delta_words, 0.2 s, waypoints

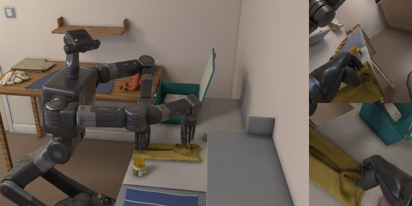R 146 902 1412, -6 92 -39, -4 38 92, 26, tips 15 26 124, 21 67 125, 4 68 125, -13 67 122, -28 70 109. L -82 915 1383, -5 95 -30, 4 30 95, 26, tips 15 -26 125, 21 -67 125, 4 -67 125, -12 -68 122, -28 -69 109. Base. Camera 951, 0 44 90, 100 0 0

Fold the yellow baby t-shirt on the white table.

R left 4 up 30 away 2 tipaway 6 cw 5 tipright 3 open 1t500499500i500500500m500501500r500500500l500499500 L up 23 away 7 tipaway 7 ccw 3 close 1t500501500i500500500m500499500r500500500l500500500 B500500500
